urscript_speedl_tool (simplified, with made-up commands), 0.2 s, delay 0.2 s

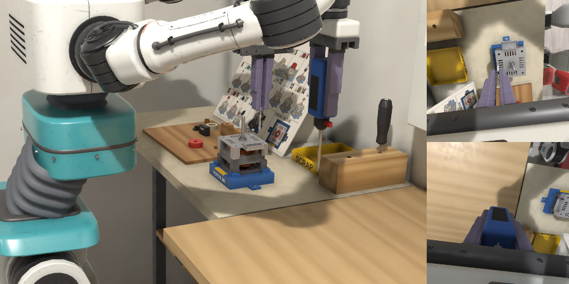R 212 331 1229, 0 100 0, -41 0 91, 42. L 115 400 1493, -1 100 0, -91 0 -42, 8. Base. Camera 575, 1 31 95, 100 -2 0

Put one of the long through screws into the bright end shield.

right: speedl(in_tool([0.000, 0.000, 0.000, 0.00, 0.00, 0.00]), a=5)
right: rq_move(200)
left: speedl(in_tool([0.017, 0.006, 0.019, 0.00, 0.00, 0.00]), a=5)
left: rq_move(255)
set_base([0.000, 0.000, 0.00])
